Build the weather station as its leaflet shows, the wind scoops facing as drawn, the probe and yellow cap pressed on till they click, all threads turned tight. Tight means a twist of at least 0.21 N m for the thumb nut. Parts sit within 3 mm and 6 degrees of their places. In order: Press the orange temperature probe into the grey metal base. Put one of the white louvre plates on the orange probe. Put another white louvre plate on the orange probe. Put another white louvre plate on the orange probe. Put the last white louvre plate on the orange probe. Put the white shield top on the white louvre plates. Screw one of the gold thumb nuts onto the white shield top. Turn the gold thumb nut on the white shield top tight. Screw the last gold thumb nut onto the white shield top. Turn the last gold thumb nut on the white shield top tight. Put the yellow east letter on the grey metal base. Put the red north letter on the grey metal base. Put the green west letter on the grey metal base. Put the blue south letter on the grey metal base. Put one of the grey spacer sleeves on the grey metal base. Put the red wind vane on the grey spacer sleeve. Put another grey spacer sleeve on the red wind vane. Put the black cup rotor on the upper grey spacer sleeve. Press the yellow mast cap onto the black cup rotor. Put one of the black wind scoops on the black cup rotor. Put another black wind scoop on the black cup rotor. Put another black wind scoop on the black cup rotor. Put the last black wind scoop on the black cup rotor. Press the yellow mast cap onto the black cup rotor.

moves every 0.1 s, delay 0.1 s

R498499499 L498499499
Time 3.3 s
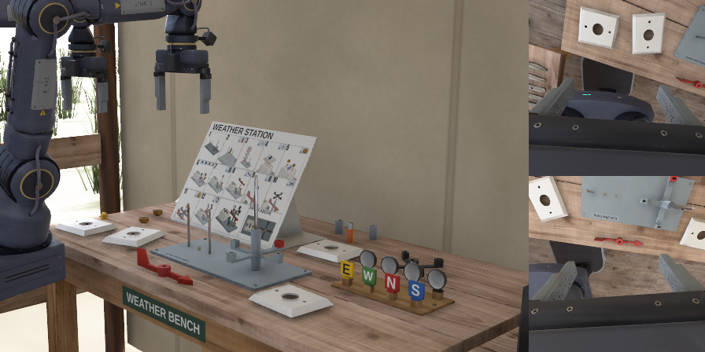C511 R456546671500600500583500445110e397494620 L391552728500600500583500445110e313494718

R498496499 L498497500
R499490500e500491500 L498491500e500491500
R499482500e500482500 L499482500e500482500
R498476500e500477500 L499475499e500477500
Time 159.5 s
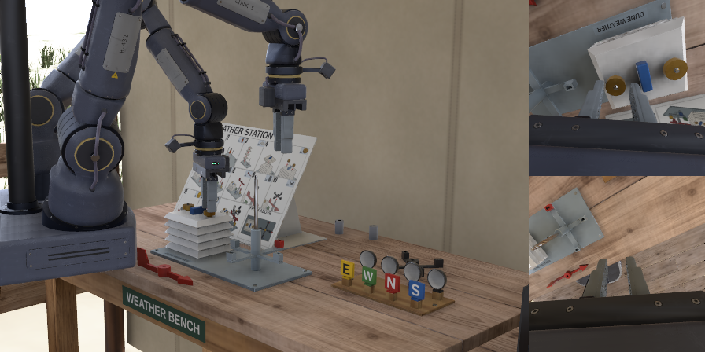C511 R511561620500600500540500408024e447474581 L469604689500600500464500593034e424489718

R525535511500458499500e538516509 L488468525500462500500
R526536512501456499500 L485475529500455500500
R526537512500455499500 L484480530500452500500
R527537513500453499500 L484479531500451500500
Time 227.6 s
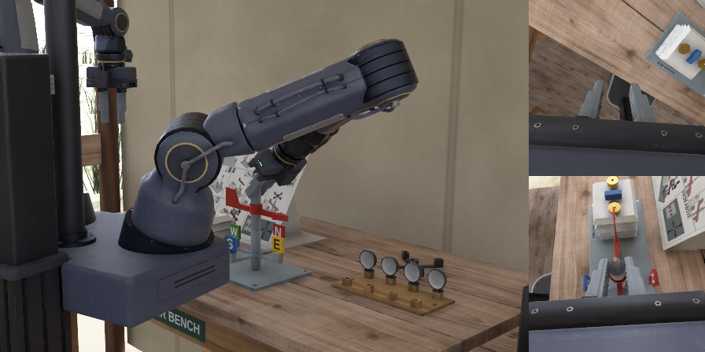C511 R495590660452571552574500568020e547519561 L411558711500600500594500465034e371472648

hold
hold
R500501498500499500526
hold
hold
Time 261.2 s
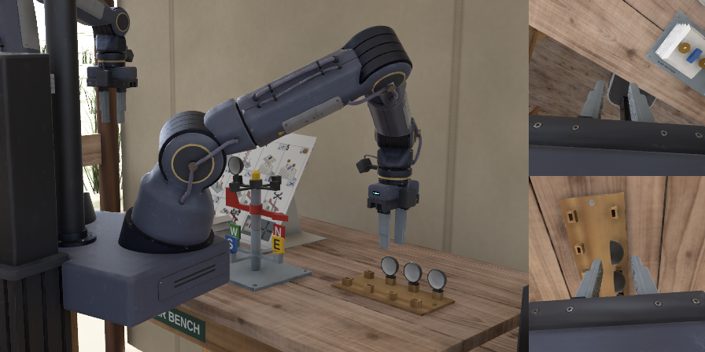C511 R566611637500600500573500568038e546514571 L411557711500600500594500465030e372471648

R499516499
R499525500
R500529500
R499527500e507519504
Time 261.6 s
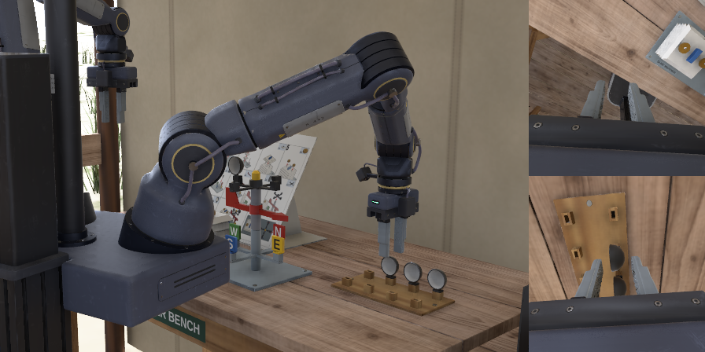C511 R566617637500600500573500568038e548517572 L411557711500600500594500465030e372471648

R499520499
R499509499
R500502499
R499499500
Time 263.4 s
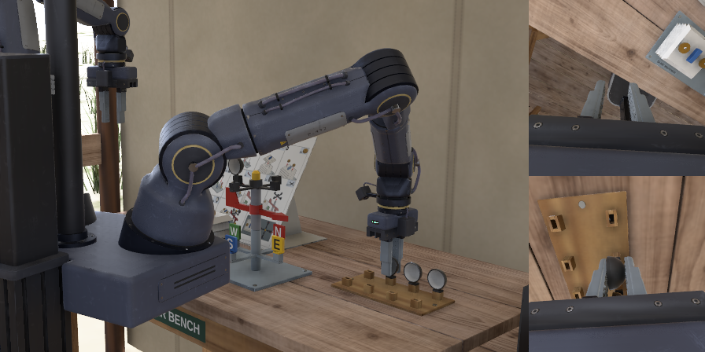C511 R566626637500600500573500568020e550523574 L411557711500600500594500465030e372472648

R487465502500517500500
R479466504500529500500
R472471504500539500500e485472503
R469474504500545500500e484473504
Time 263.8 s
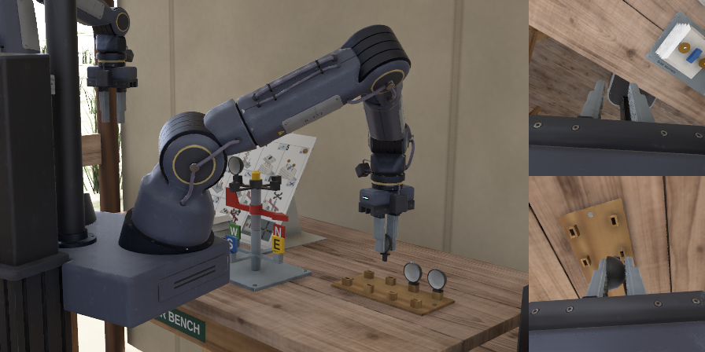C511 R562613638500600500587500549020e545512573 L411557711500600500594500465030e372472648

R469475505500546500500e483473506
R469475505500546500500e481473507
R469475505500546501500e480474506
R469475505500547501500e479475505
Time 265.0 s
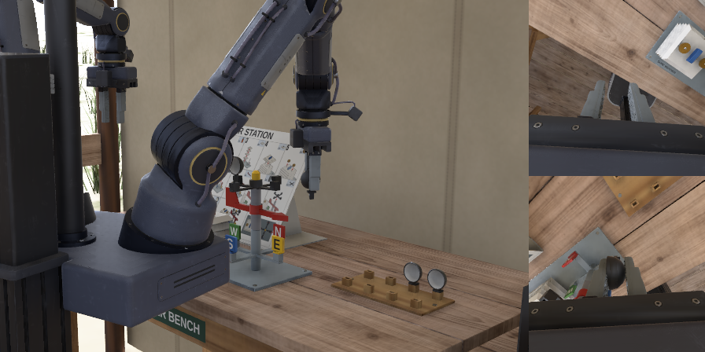C511 R524582644500600500512500401020e518482577 L411558711500600500594500465030e372471648

R469476505499546500500
R470479505500545500500e487493499
R473485504501541500500e491495499
R481497502500529500500
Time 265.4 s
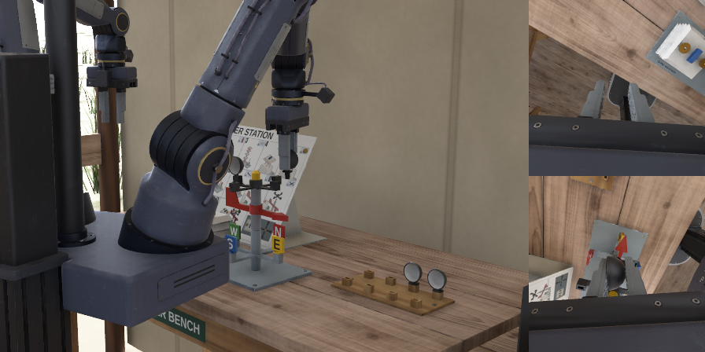C511 R511572647500600500449500414020e511478576 L411558711500600500594500465030e372471648

R490508501500516500500
R496509500
hold
hold
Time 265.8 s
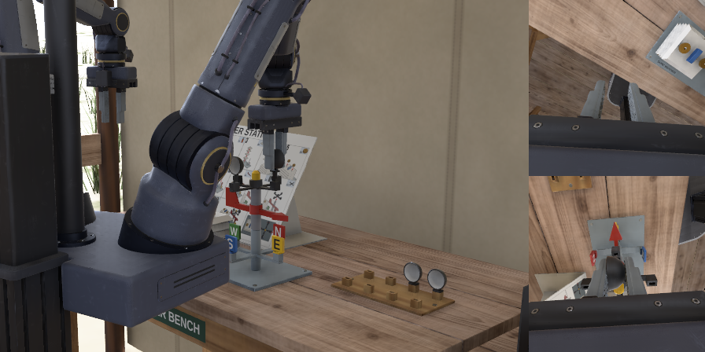C511 R506573647500600500427500432020e510477578 L411558711500600500594500465030e373471648

hold
R500500499
hold
R501501498
hold
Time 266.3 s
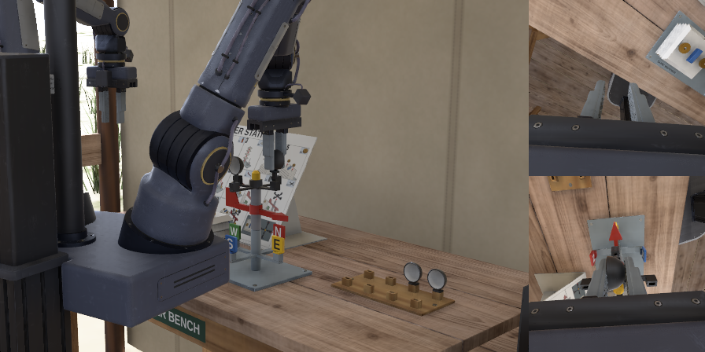C511 R506573647500600500427500432020e510477578 L411558711500600500594500465030e372471648

hold
hold
R500503499500501500500
R500506499
R500509499
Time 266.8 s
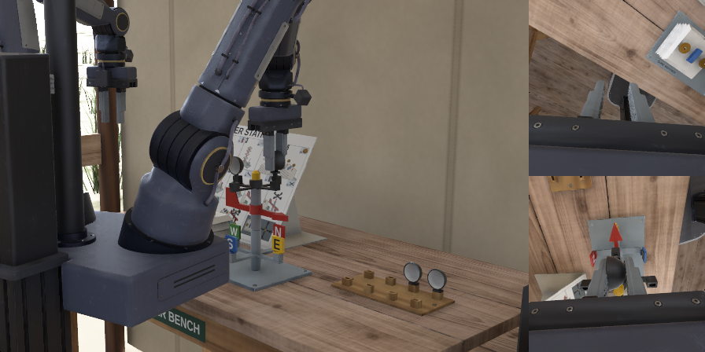C511 R506574647500600500427500432020e510478578 L411557711500600500594500465030e372471648

R499510499
R499510499
R499509499
R500505499
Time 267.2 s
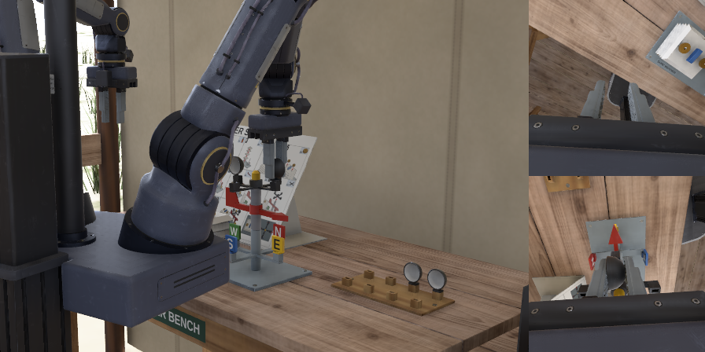C511 R506578647500600500426500432020e512478580 L411558711500600500594500465030e372471648

R500502499
hold
hold
hold
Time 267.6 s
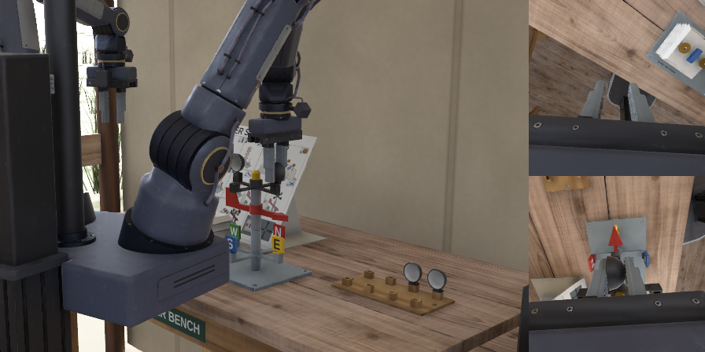C511 R506580647500600500426500432020e512479581 L411558711500600500594500465030e372471648

R499499499500500500518
hold
hold
hold
hold
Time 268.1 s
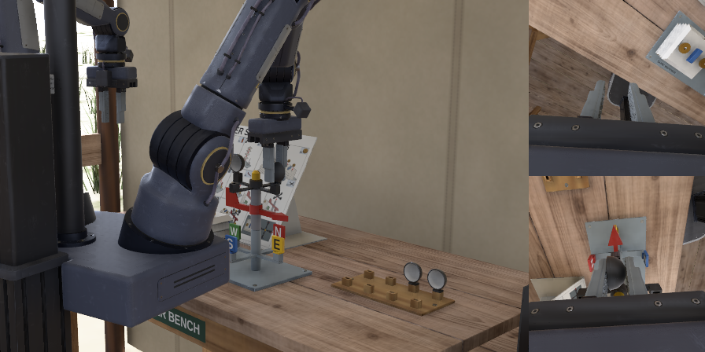C511 R506580647500600500426500432028e512479581 L411558711500600500594500465030e372471648

hold
R500495499
R500487499
R502475499
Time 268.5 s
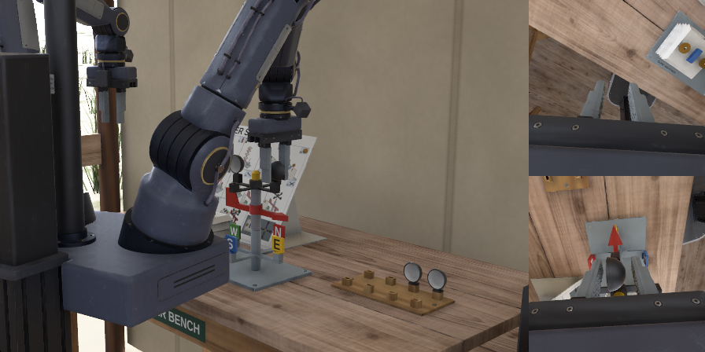C511 R506579647500600500426500432038e512479581 L411558711500600500594500465030e372471648

R504463498
R517471494
R537500488
R552525483
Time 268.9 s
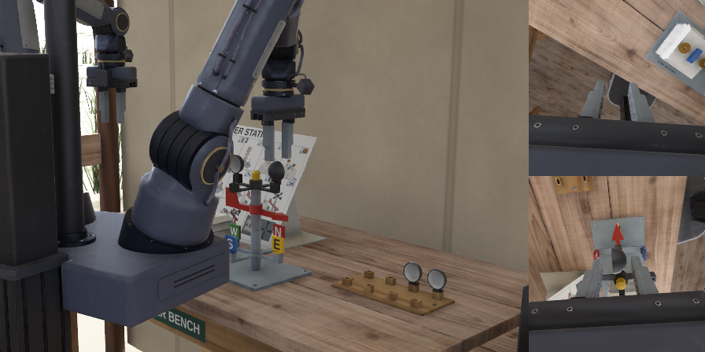C511 R509568646501600500427500432038e508476575 L411557711500600500594500465030e372471648

R556534482
R556535481e522513502
R555534481
R555533482
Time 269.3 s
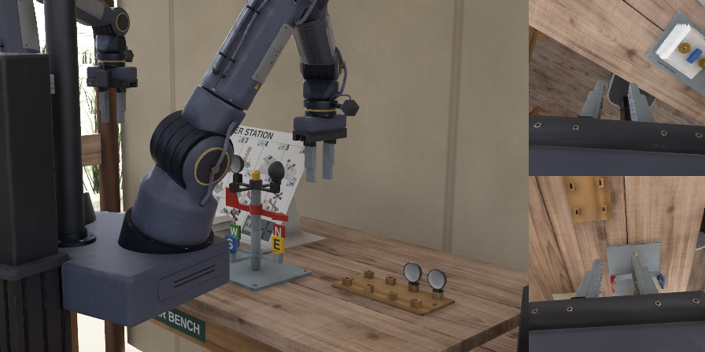C511 R532580640500600500426500432038e515480575 L411558711500600500594500465030e373471648

R555533482
R556534482
R555533483
R552532483
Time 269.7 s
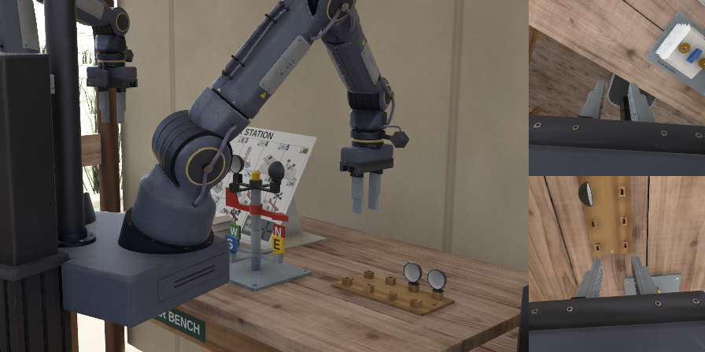C511 R555594632500600500426500432038e525488577 L411557711500600500594500465030e372471648

R549532484e529531501
R537530488
R521525493
R507515498
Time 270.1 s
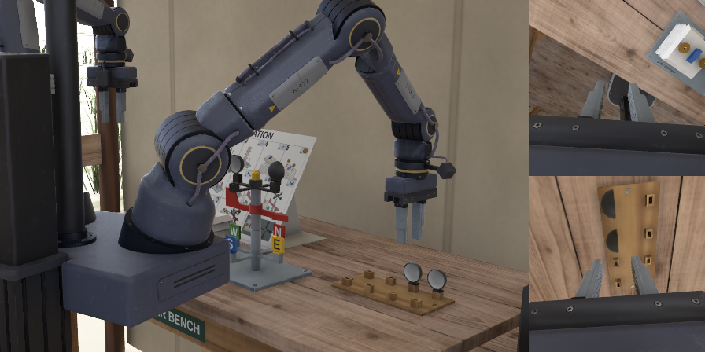C511 R575607626500600500426500432038e537500578 L411557711500600500594500465030e372471648

R500506500
R499500500500499500500
hold
hold
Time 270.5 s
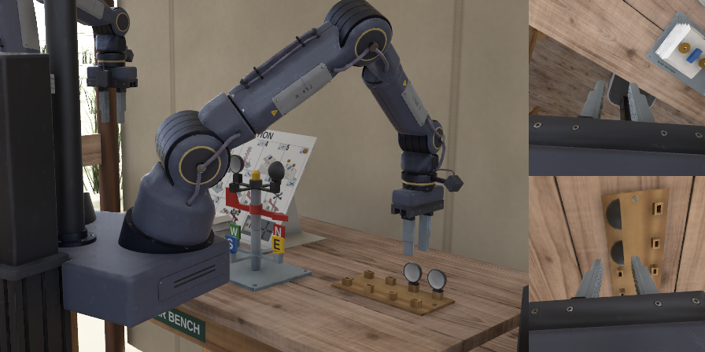C511 R577612626500600500427500432038e539503579 L411557711500600500594500465030e372471648

hold
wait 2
R498498500
hold
R498498500
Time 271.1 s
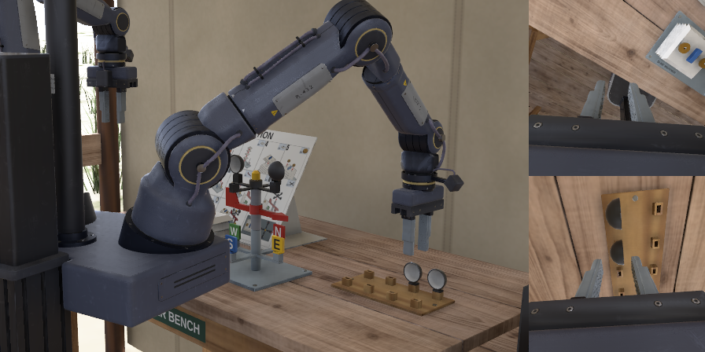C511 R577612626500600500427500432038e539503579 L411557711500600500594500465030e372471648

hold
hold
R499507500
R499516500
R499526499
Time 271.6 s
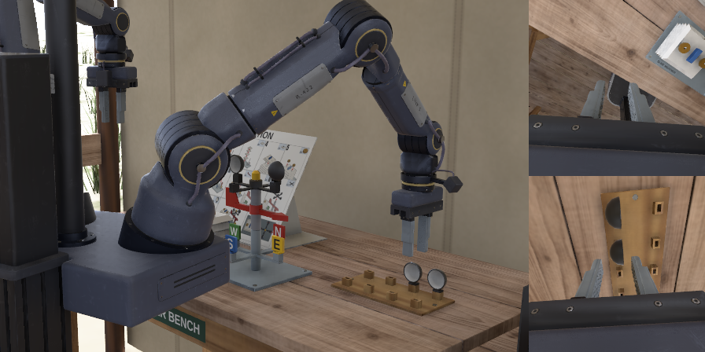C511 R576613626500600500427499432038e539503579 L411557711500600500594500465030e372471648

R500530499
R500527499
R499519499
R499509499
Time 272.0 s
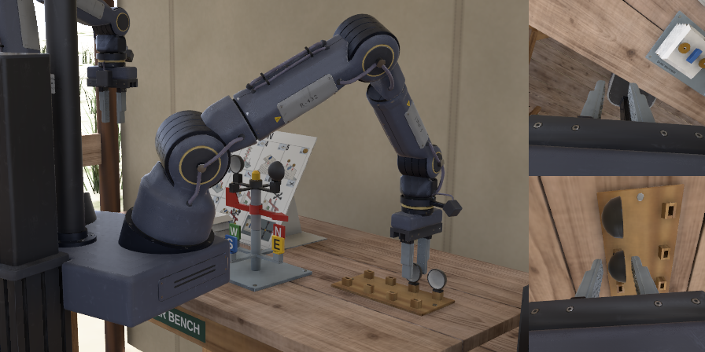C511 R577625626500600500427499432038e543509582 L411557711500600500594500465030e372471648

hold
hold
R499499500
R499499500501500500462
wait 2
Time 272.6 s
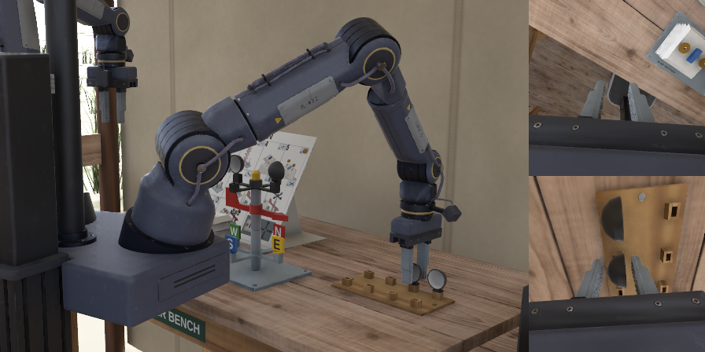C511 R576626626500600500427500432038e543511583 L411557711500600500594500465030e372471648

hold
hold
hold
hold
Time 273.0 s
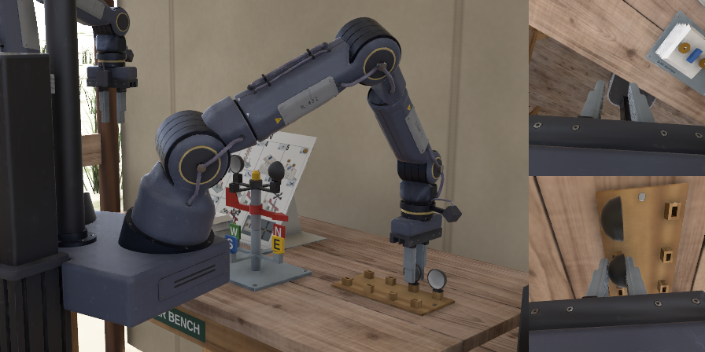C511 R576626626500600500427500432020e543511583 L411557711500600500594500465030e372471648

hold
R499491500
R498481500
R494467501500498500500e489481491
R487457502500494500500e484474489
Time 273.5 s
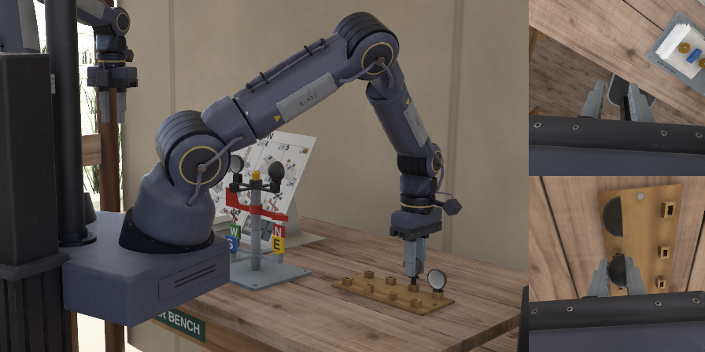C511 R576621626500600500427500431020e542508582 L411557711500600500594500465030e372471648

R475449505500488500500e478468488
R465445509500483500500e473465488
R460444509499481500500e470466487
R458445510499480500500e469469487
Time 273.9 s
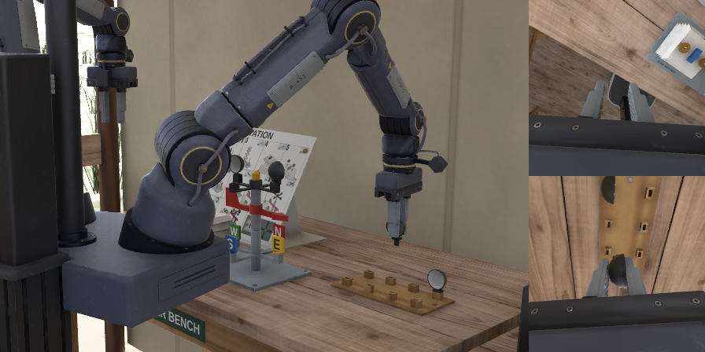C511 R565600629500600501441501419020e533495577 L411557711500600500594500465030e372471648

R456448510500479500500e470473487
R452451511500477501500
R448454512500475501500
R445459513500474500500
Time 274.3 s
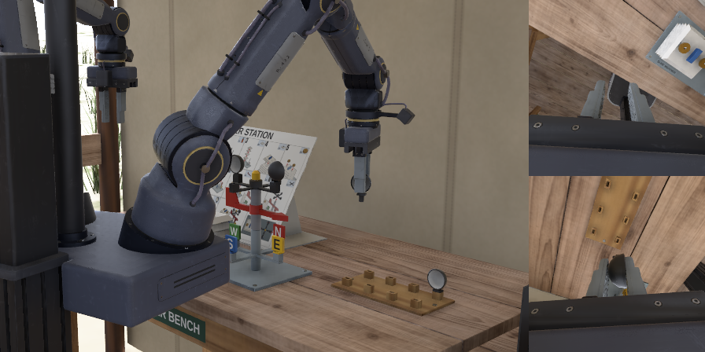C511 R547579633500600500469500405020e520483571 L411557711500600500594500465030e372471648

R442464515500472500500
R441470515499471501500
R438476515499470501500
R435483515500469500500
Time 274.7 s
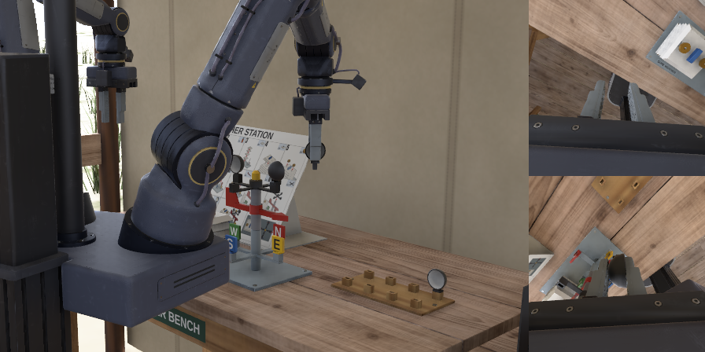C511 R523565639500600500509500400020e510477568 L411558711500600500594500465030e373471648

R434494516500468500500e503501512
R436504516500469501500e510505522
R440515514500470501500e513508530
R450521512500475501500e512509534
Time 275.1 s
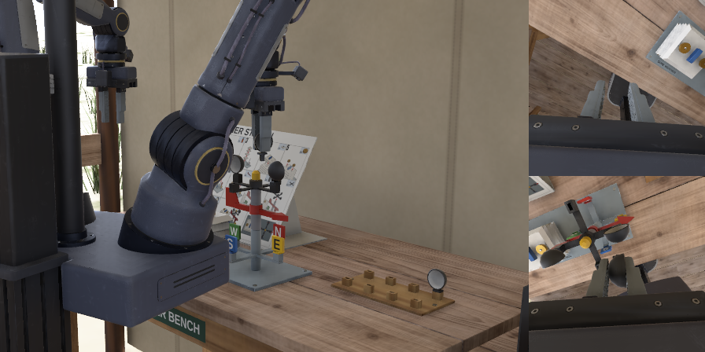C511 R496564646501600500551499414020e510477573 L411557711500600500594500465030e373471648

R466524507500484500500e510509529
R485520503501494500500
R496512500
hold
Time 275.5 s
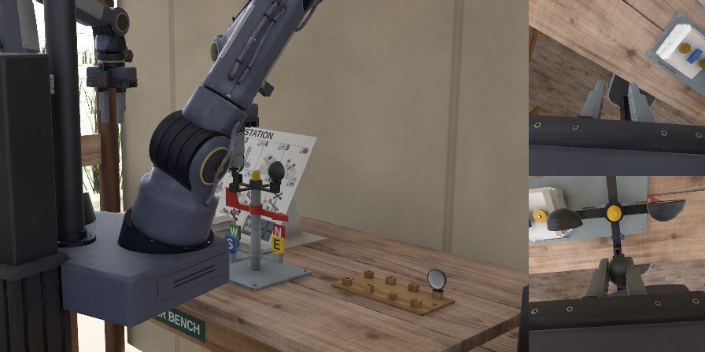C511 R484573649501600500567500426020e514481584 L411558711500600500594500465030e372471648

R500500499500500500500
hold
R500500499
R500503499
R500507500
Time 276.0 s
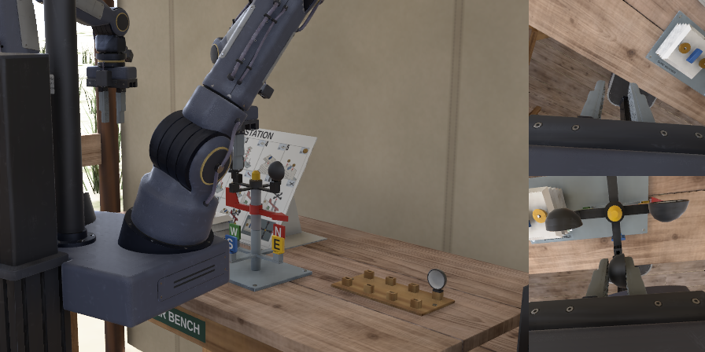C511 R484573649501600500567500426020e514481585 L411558711500600500594500465030e372471648

R500510500
R500510499
R500509498
R500509498
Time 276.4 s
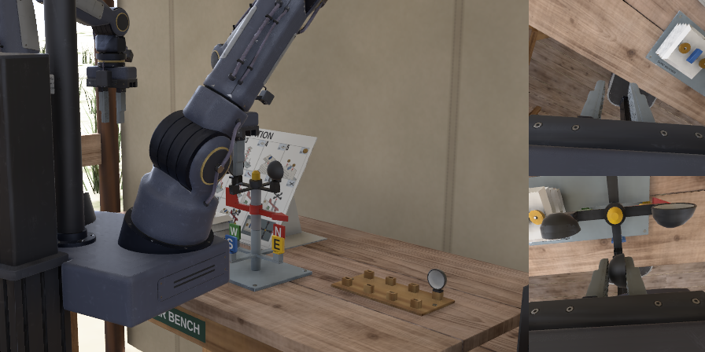C511 R485577649500600500567500426020e515482587 L411558711500600500594500465030e372471648

hold
hold
R500507498
hold
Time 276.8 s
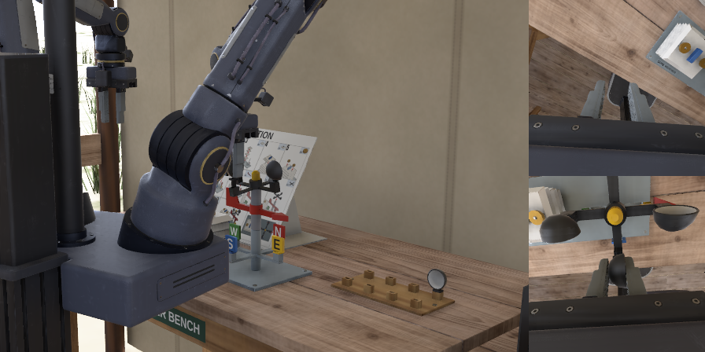C511 R484578649501600501567500426020e515482587 L411558711500600500594500465030e373471648

R500506498
R500502498
R500496498
R500492498
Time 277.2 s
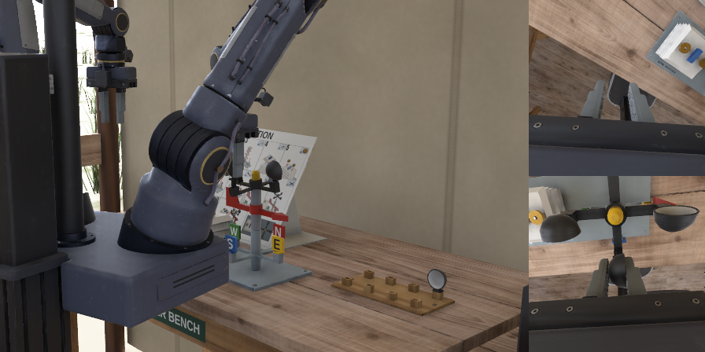C511 R484577649501600501567500426020e515482587 L411558711500600500594500465030e373471648

R500489498
R500491498
hold
hold
